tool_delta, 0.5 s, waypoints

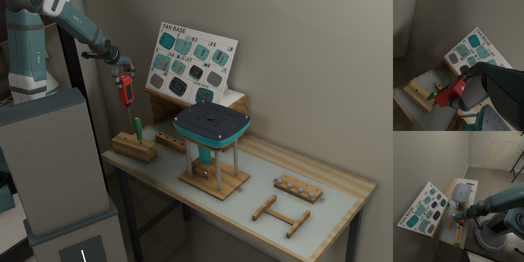R -339 811 1631, -1 100 0, 48 1 88, 37, tips 15 20 124, 21 73 125, 4 70 125. Base. Camera 1194, -4 54 84, 100 7 0

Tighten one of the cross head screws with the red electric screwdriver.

R334478393499499541485t503529492i499482495m500490497 B500500500
